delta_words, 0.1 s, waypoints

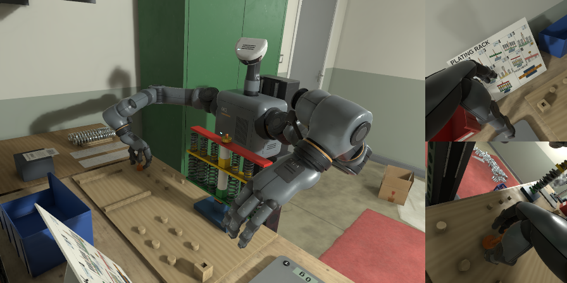R -272 541 1050, -1 100 0, 93 0 -38, 45, tips 17 16 123, 26 77 125, 6 78 124, -13 40 67. L 98 313 425, -16 97 21, 80 0 60, 96, tips 17 13 122, 29 -106 123, 6 -107 125, -18 -107 121. Camera 1486, 2 38 93, 100 -6 0

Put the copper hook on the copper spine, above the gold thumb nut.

R down 14 away 1 tipaway 0 close 14t500506500i499491500m500492500r500500499 L right 0 tipnear 1
